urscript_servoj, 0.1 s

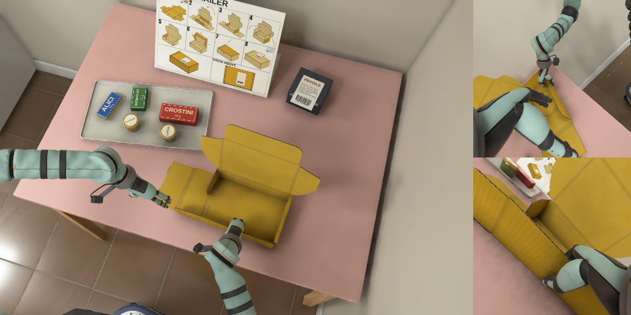R joints 36 34 -34 100 41 -87 72, 549 -171 800, 5 0 -100, 100 1 5, 0, tips 13 34 104, 18 42 106, 3 44 105. L joints 96 55 -93 96 128 -48 -19, 508 73 934, -1 5 -100, -17 98 5, 81, tips 12 10 103, 18 -89 104, 3 -90 105. Torso joints 234. Base. Camera 297 -293 2080, 35 16 -93, 41 -91 0
servoj([0.6249, 0.5848, -0.5891, 1.7526, 0.7148, -1.5250, 1.2502]) # right
rq_move(255) # right
set_thumb([0.013, 0.034, 0.104]) # right
set_index([0.018, 0.042, 0.106]) # right
set_middle([0.003, 0.044, 0.105]) # right
servoj([1.6775, 0.9560, -1.6209, 1.6674, 2.2337, -0.8331, -0.3367]) # left
rq_move(0) # left
set_thumb([0.012, 0.010, 0.103]) # left
set_index([0.018, -0.089, 0.104]) # left
set_middle([0.003, -0.090, 0.105]) # left
set_torso([0.234])
set_base([0.000, 0.000, 0.0000])

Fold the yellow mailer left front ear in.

servoj([0.6240, 0.5794, -0.5966, 1.7286, 0.6998, -1.4990, 1.2409]) # right
set_thumb([0.021, 0.069, 0.082]) # right
set_index([0.015, 0.018, 0.092]) # right
set_middle([0.004, 0.032, 0.098]) # right
servoj([1.6759, 0.9529, -1.6197, 1.6613, 2.2371, -0.8359, -0.3397]) # left
